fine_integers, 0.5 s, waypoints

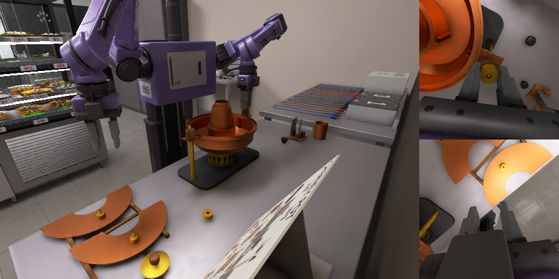R 378 -439 224, 0 0 -100, -44 -90 0, 36. L 363 115 215, 0 0 -100, -34 94 0, 28. Base. Camera 928 -561 455, -70 59 -41, 65 76 -2
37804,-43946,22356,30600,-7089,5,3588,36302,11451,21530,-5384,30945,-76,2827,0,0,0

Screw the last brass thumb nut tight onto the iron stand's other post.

37778,-43906,22389,30597,-7088,11,3588,36244,11517,21519,-5115,30993,-75,4028,-1,0,1
